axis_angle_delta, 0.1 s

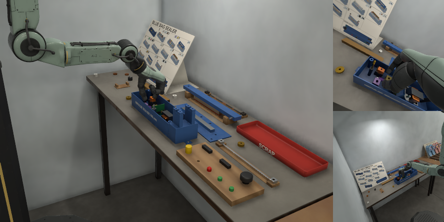R 506 20 73, 2 16 -99, 99 -10 0, 14, tips 20 33 149, 21 79 150, 8 52 89, -13 48 80. Base. Camera -225 -1154 671, 51 74 -43, 83 -56 2

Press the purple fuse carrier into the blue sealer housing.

position: 0.0 0.0 -0.3; rotation: -0.15 0.81 0.57 0.9; gripper: 1.8; thumb: 0.0 -0.3 0.0; index: 0.0 0.3 0.0; middle: 0.0 0.0 0.0; ring: 0.0 0.0 0.0
base: 0.0 0.0 0.0
